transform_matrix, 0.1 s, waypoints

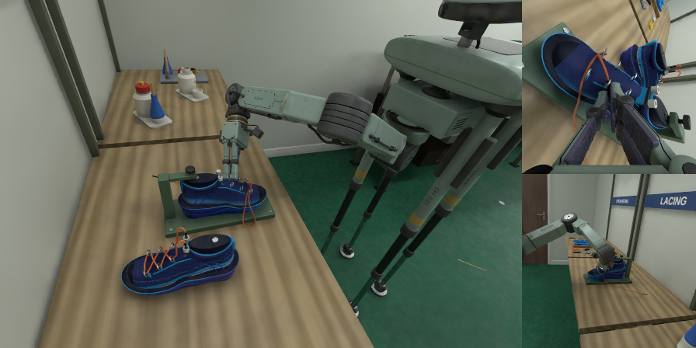R 719 -147 105, 40 68 -62, 63 29 72, 3. Base. Camera 954 359 577, -43 -64 -64, -87 48 10
matrix: -0.669 0.629 0.396 0.719 0.674 0.289 0.680 -0.147 0.313 0.722 -0.617 0.105; gripper: 0.003
base: 0.000 0.000 0.000

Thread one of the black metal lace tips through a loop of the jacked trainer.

matrix: -0.654 0.670 0.350 0.724 0.704 0.371 0.605 -0.165 0.276 0.643 -0.715 0.113; gripper: 0.000
